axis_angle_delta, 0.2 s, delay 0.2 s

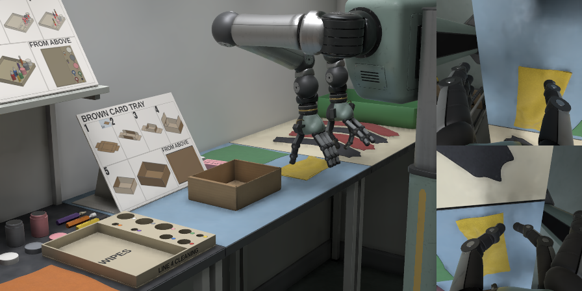R 368 -175 67, -11 -2 -99, -97 -21 11, 13, tips 0 -16 145, 23 102 129, 0 15 147, -23 102 129. L 312 48 67, -13 -1 -99, 98 16 -13, 126, tips 0 74 146, 23 -75 147, 0 -73 147, -23 -74 147. Base. Camera -1010 1658 646, 71 -65 -25, -68 -74 -1

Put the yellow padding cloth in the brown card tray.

right position: 2.1 -1.2 1.4; rotation: 0.18 -0.92 -0.35 1.3; gripper: 1.3; thumb: 0.0 -0.1 0.0; index: 0.0 0.1 -0.1; middle: 0.0 0.1 0.0; ring: 0.0 0.0 0.0
left position: 0.7 -0.5 0.2; rotation: -0.10 -0.18 -0.98 7.9; gripper: 11.8; thumb: 0.0 -0.5 0.2; index: 0.0 0.4 0.1; middle: 0.0 0.3 0.1; ring: 0.0 0.5 0.1
base: 0.0 0.0 0.0
